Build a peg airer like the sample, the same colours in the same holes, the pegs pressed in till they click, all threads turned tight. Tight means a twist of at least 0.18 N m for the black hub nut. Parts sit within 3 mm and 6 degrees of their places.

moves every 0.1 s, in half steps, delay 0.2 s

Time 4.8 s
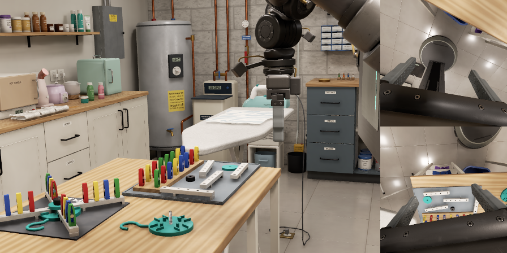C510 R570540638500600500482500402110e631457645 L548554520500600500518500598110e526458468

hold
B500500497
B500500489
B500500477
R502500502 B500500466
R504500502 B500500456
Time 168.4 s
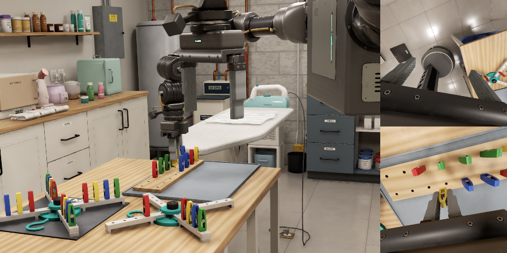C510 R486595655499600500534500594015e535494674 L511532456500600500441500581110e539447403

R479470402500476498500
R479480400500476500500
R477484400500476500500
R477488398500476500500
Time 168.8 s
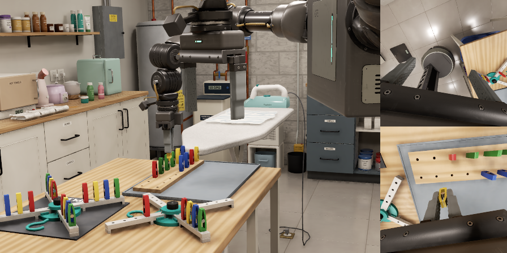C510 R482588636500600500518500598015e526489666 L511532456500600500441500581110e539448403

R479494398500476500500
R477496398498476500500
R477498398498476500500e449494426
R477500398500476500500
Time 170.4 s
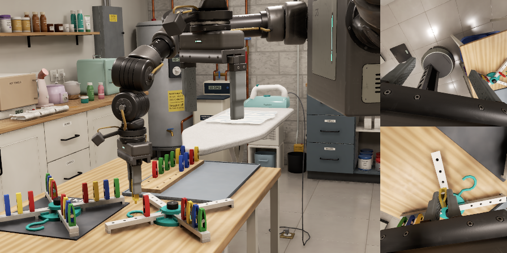C510 R465599558500600500454500589015e497499601 L511532456500600500441500581110e539447403

Re500494500
hold
R500498498
hold
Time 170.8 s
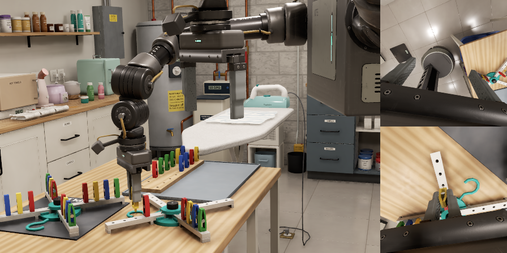C510 R465601558500600500453500588015e497499601 L511532456500600500441500581110e539447403

hold
hold
R500498502
hold
hold
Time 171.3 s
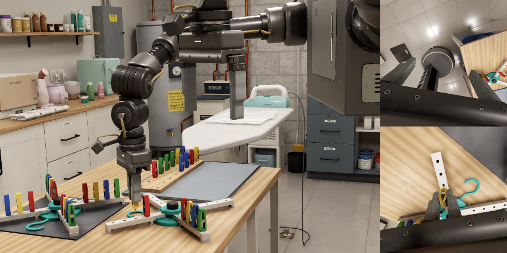C510 R465601558500600500453500588015e497499600 L511532456500600500441500581110e539447403

hold
R500512500
R500526500
R500532500
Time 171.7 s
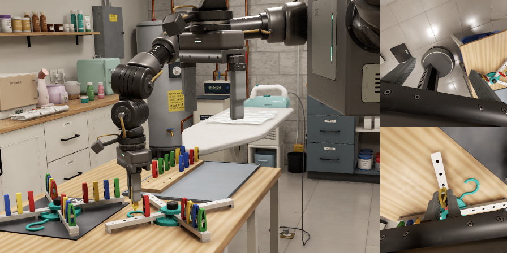C510 R465601558500600500453500588015e497499601 L511532456500600500441500581110e539447403

R500530500
R500530500500500502500
R500528500
R500526500
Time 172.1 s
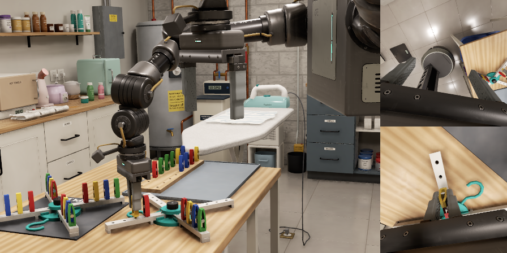C510 R465607558500600500453500588015e497503599 L511532456500600500441500581110e539447403

hold
hold
R500510500
R500502500500500498513
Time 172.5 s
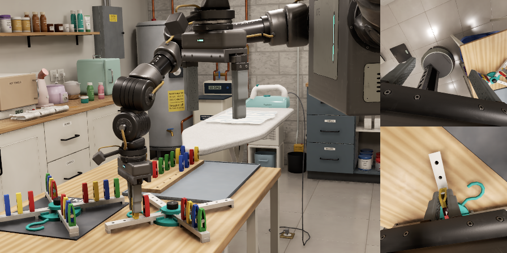C510 R465608558499600500453500588015e497505599 L512532456500600500441500581110e539447403

R500500500
R500500500500500500500
R502498500
R502492500
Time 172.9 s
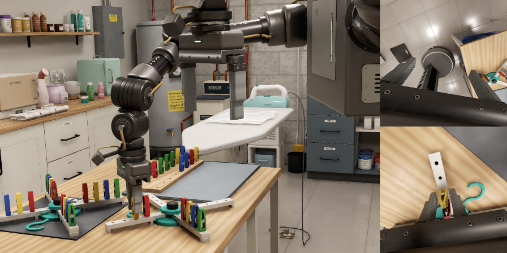C510 R465608558500600500453500589028e497505599 L511532456500600500441500581110e539447403

R502472500
R500446502
R501422512500504500500
R506412529500510500503
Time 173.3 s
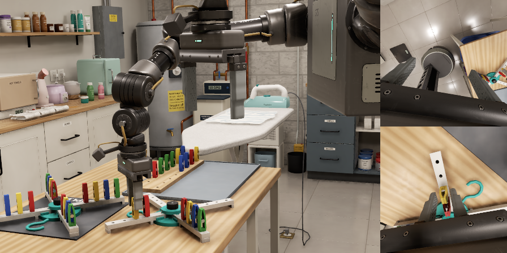C510 R465604558500600500453500588028e497503600 L511532456500600500441500581110e539447403

R516428557500516500500
R522454586500520500500
R524480606500524498500e521476602
R526494612500524498500
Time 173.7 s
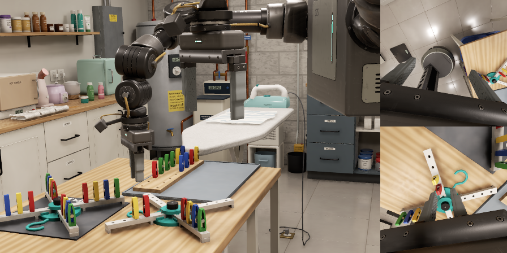C510 R468587570499600500463499593031e498490615 L511532456500600500441500581110e539447403

R526500610500524498500
R526500608500524500500
R526500608500524500500
R528500610500524500500
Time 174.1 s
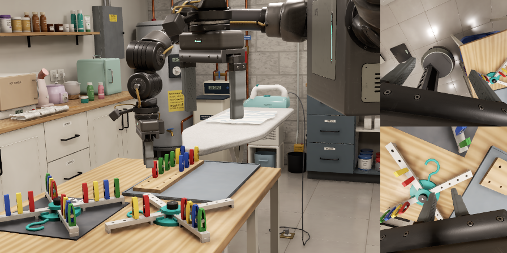C510 R473586593500600500480500598031e505488637 L511532456500600500441500581110e539447403

R528500610500522500500
R526502610500522500500e554494578
R526502610500524498500
R526502608500524498500
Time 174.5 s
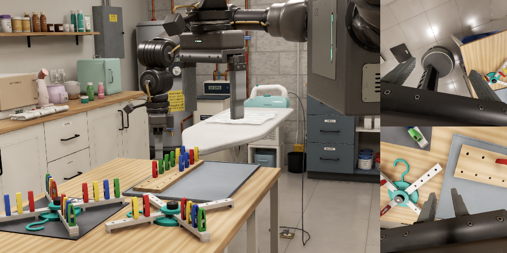C510 R478586614499600500495500600031e513488652 L511532456500600500441500581110e539447403

R524502606500524500500
R524504608500524500500
R526508610502524500500
R526512608502522500500
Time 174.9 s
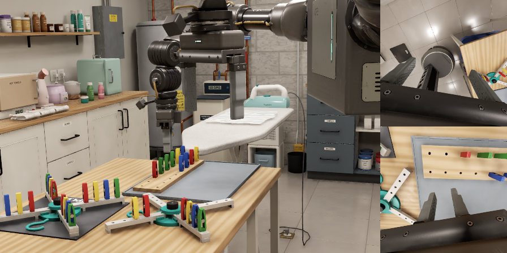C510 R484587640500600500516500599031e529489670 L511532456500600500441500581110e538447403

R526518606500522500500e551504538
R525524602500522500500e544510529
R518532582500518500500e530516522
R514538557502510500500
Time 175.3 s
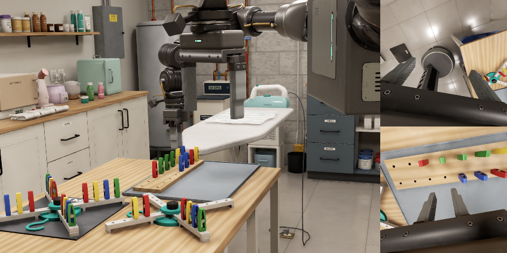C510 R489591663500600500532500595031e540491678 L511532456500600500441500581110e539447403

R506526529502504500500
R503510508
hold
R500498498
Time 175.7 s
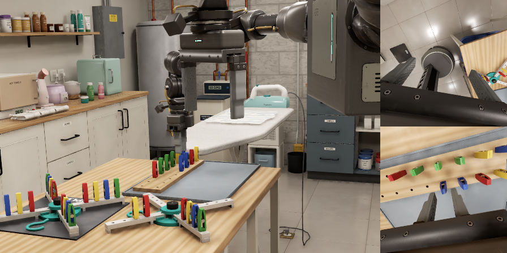C510 R491596671500600500536500593031e542494679 L511532457500600500441500581110e539447403

R500502500
R500512500
R500522500
R500528498
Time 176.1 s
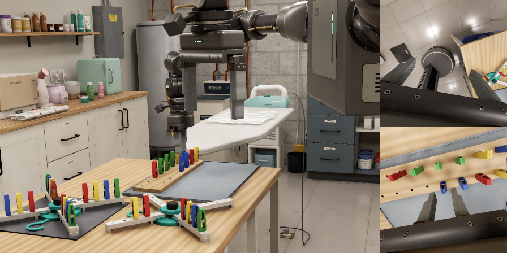C510 R491597671500600500536500593031e542494679 L511532456500600500441500581110e539447403

R500530498
R500532500
R500530500
R502526500e500520498
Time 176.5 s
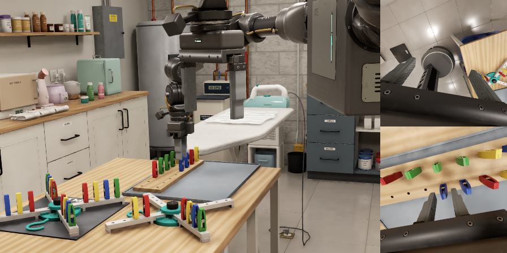C510 R491604671500600500536500593031e540498678 L511532456500600500441500581110e539447403

R500518500e502522500
R502510502
R500504500
R500500500
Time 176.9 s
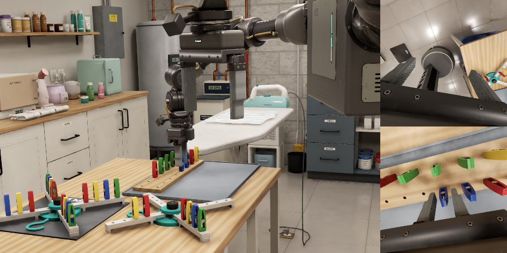C510 R491608671500600500536500593031e540501678 L511532456500600500441500581110e539447403

R500500500500500500469
hold
hold
hold
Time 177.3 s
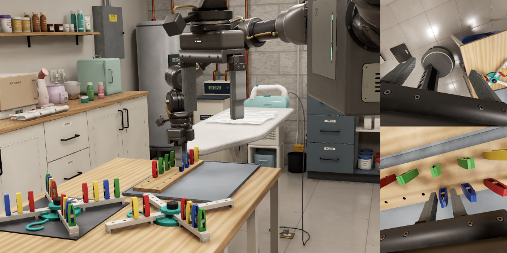C510 R491608671500600500536500593016e540501678 L511532456500600500441500581110e539447403

hold
hold
R500476500
R500452496
R494434477500498500500
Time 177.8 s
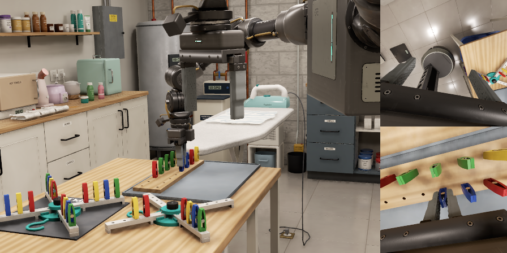C510 R491606671500600500536500593015e541501678 L511532456500600500441500581110e539447403

R487430453500492500500
R479438428500486500500
R475456410500482498500
R471470400500478498500e447478462
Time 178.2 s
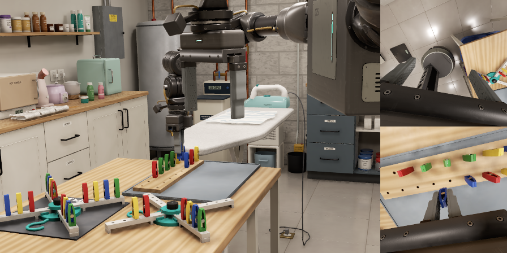C510 R489594664499600500533500595015e542495679 L511532456500600500441500581110e539447403

R469478397500478500500
R470486396498478500500
R472490394498478500500
R472492396500478500500
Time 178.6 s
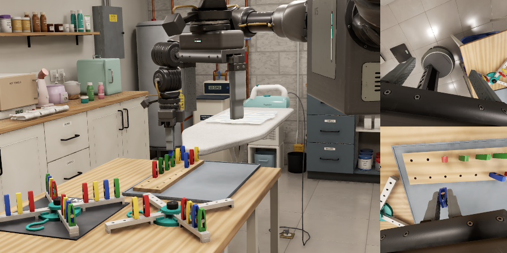C510 R482587640500600500516500599015e529491669 L511532456500600500441500581110e538447403

R470494396500478500500
R470498396500478500500e441492430
R470498396498478500500
R469498397498478500500
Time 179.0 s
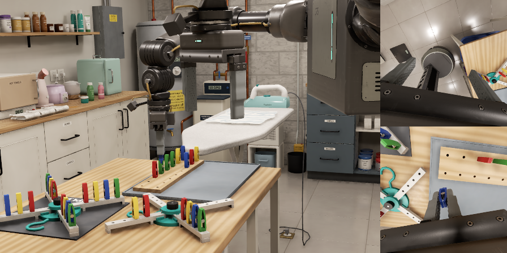C510 R476586618500600500499500600015e516490655 L511532456500600500441500581110e538447403

R471500398500478500500
R472500396500478500500
R470498396500478500500
R468500393500478502500
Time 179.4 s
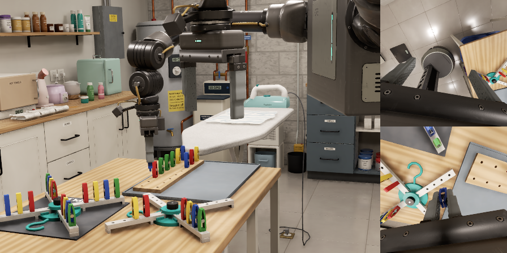C510 R470586596500600500483500598015e505491638 L511532456500600500441500581110e539447403

R470502396500480502500
R472504396500478500500
R471510400500478500500
R473528404500478502500
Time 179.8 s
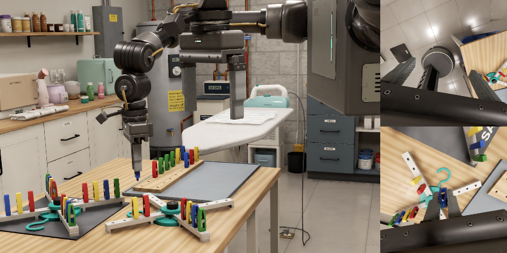C510 R463587573500600500467500594015e498492616 L511532456500600500441500581110e539447403

R474546414500480502500
R484558447500488500500
R492560477500494500500
R498540496
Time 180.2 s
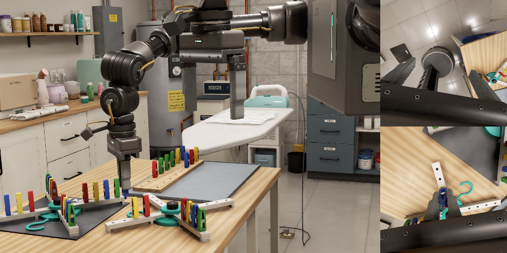C510 R458595555501600500455500589015e497499595 L511532456500600500441500581110e539447403

hold
hold
hold
hold
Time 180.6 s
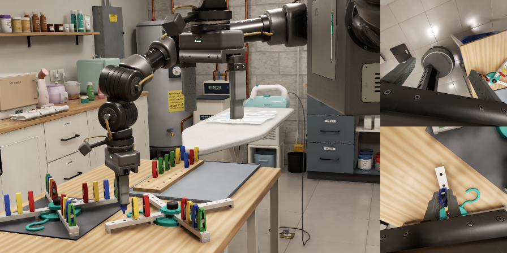C510 R458600555500600500454500589015e497503593 L511532457500600500441500581110e539447403

hold
R500512502
R500524502
R502528500
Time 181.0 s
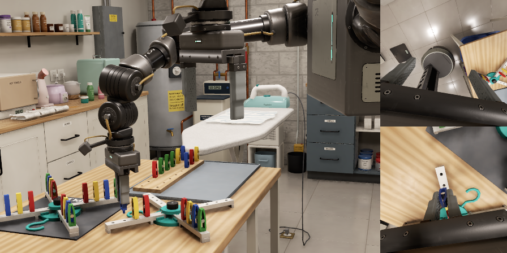C510 R458601555500600500454500589015e497503593 L511532456500600500441500581110e539447403

R500524500
R500520500
R500520500
R500524500
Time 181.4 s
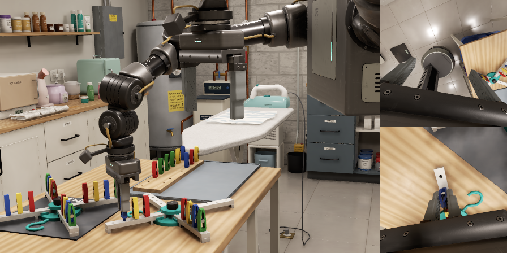C510 R458606555500600500454500589015e498507591 L511532456500600500441500581110e539447403

R500528500498500500500
R500528500
hold
hold
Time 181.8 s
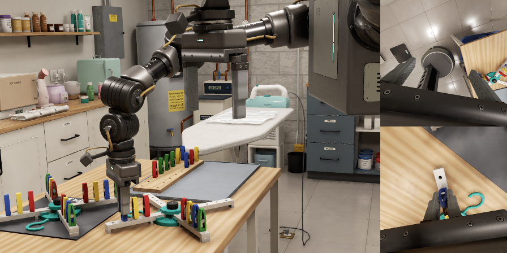C510 R458608555499600500454500589015e498508591 L512532456500600500441500581110e538447403

R500510500
R500502500500500500513
R500500500
hold
R502500500
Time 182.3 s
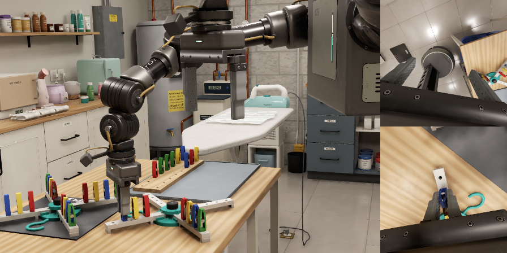C510 R458608555499600500454500589019e498508592 L511532456500600500441500581110e539447403

R502494500
R502472500
R500446502e493454514
R501422512500504500500
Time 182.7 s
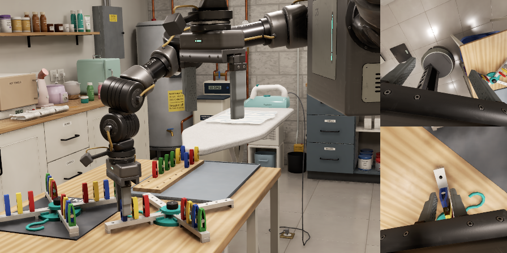C510 R458606555499600500454500589028e497507592 L511532456500600500441500581110e539447403

R504412524500508498503
R510428555500516498500
R514454583500522500500
R515478601498524500500
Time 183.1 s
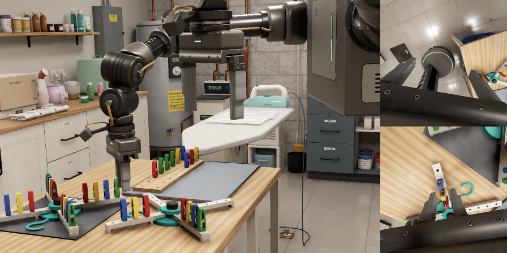C510 R459591558500600500458500591028e496496598 L511532456500600500441500581110e539447403

R516492609498524498500
R518500608500522498500
R516502605500522500500
R516500605500524500500
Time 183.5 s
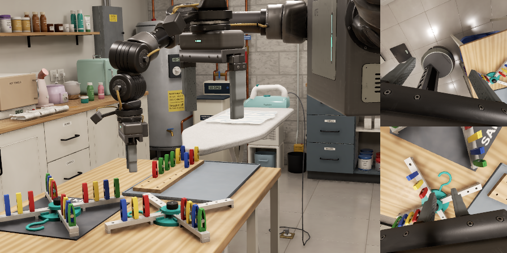C510 R462586580500600500474500597031e499492619 L511532457500600500441500581110e539447403

R518500608500524500500e536494585
R518500608500522500500e538492579
R516502607500522498500
R516500607500524498500
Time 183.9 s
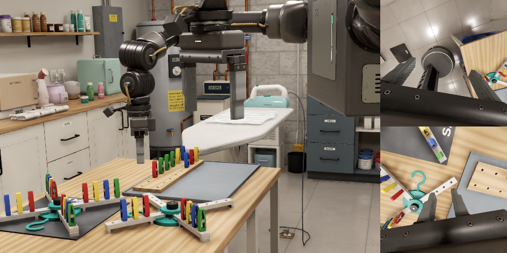C510 R465586603499600500491500600031e506491638 L511532456500600500441500581110e539447403

R516502607502524500500
R516504607502524500500
R516506607500524500500
R518508608500524500500
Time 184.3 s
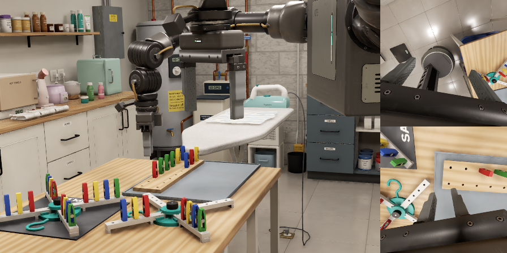C510 R469587629500600500511500599031e517491657 L511532456500600500441500581110e539447403

R516510607500522500500
R516516605500522500500e536502535
R515524599500522500500e528508528
R510534577502516500500
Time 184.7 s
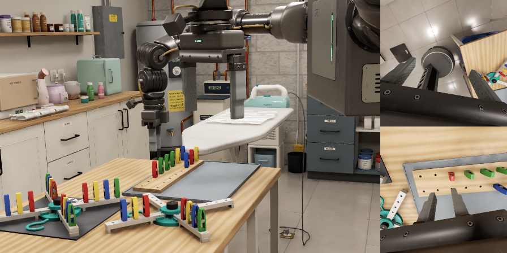C510 R473589652500600499528501596031e526493667 L511532456500600500441500581110e539447403

R508538553502510500500
R504526526
hold
R500500500
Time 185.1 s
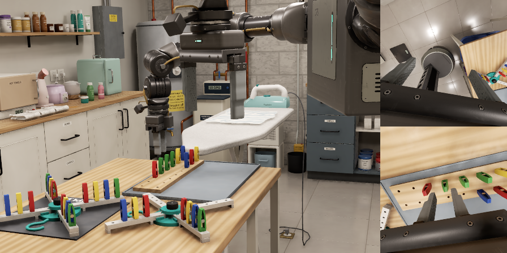C510 R475596664500600500536500593031e528496669 L511532456500600500441500581110e539447403

hold
R500500500
R500510500
R500522500500502500500
